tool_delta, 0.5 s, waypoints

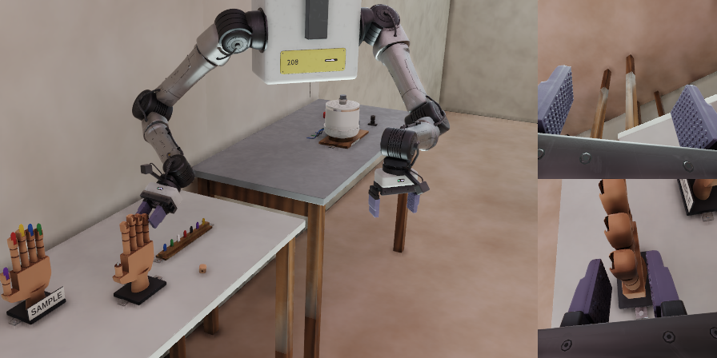R -325 742 1521, -42 51 -75, -88 -1 48, 36. L 317 668 1436, 0 100 0, -96 0 -27, 94. Camera 1719, 0 38 93, 100 0 0

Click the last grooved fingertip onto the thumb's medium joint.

R513498491499499500500 L500500500500500500500
